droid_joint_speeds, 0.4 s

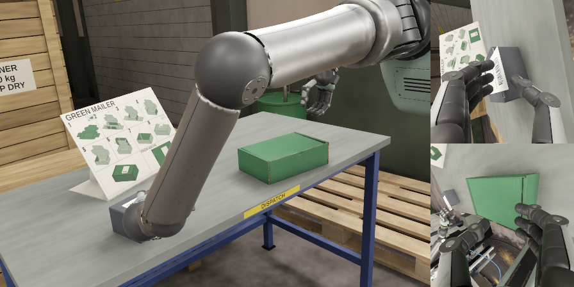R joints 106 49 -123 100 -32 28 -115, 567 -135 182, 5 64 -77, -7 -76 -64, 39, tips 0 -29 145, 23 28 147, 0 27 146, -23 28 146. L joints 68 94 -129 86 34 34 79, 447 553 82, 78 -45 -42, -37 20 -91, 26, tips 0 22 145, 23 -21 146, 0 -21 147, -23 -21 146. Torso joints 762. Base. Camera -346 906 541, 78 -54 -33, -59 -80 -8

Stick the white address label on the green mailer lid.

[0.00, 0.00, 0.00, 0.00, 0.00, 0.00, 0.00, 0.69, 0.000, 0.000, 0.000, 0.000, 0.000, 0.000, 0.000, 0.000, 0.000, 0.000, 0.000, 0.000, 0.00, -0.04, 0.00, -0.01, 0.01, -0.03, 0.01, 0.79, 0.000, 0.000, 0.000, 0.000, 0.000, 0.000, 0.000, 0.000, 0.000, 0.000, 0.000, 0.000, 0.000, 0.000, 0.000, 0.000]
